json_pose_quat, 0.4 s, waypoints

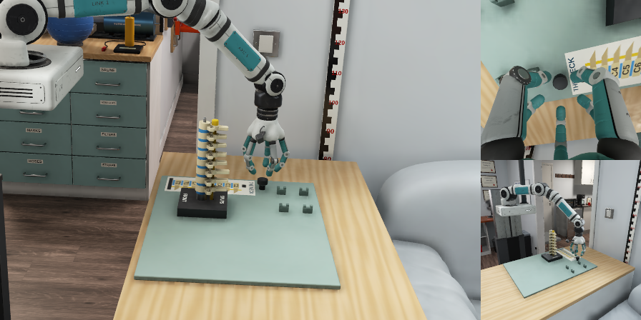R 653 337 82, 0 0 -100, -39 92 0, 60, tips 0 -38 147, 36 -12 147, 22 30 147, -22 31 147, -36 -12 146. Base. Camera 529 -1547 802, 3 94 -35, 100 -1 6
{"arm": {"position": [0.653, 0.337, 0.082], "rotation": [0.001, 0.199, -0.980, 0.000], "gripper": 0.060, "thumb": [0.000, -0.038, 0.147], "index": [0.036, -0.012, 0.147], "middle": [0.022, 0.030, 0.147], "ring": [-0.022, 0.031, 0.147], "little": [-0.036, -0.012, 0.146]}, "base": [0.000, 0.000, 0.000]}

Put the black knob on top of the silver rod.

{"arm": {"position": [0.653, 0.336, 0.068], "rotation": [0.001, 0.199, -0.980, -0.001], "gripper": 0.052, "thumb": [0.000, -0.032, 0.147], "index": [0.030, -0.010, 0.147], "middle": [0.019, 0.026, 0.147], "ring": [-0.019, 0.026, 0.147], "little": [-0.031, -0.011, 0.146]}}
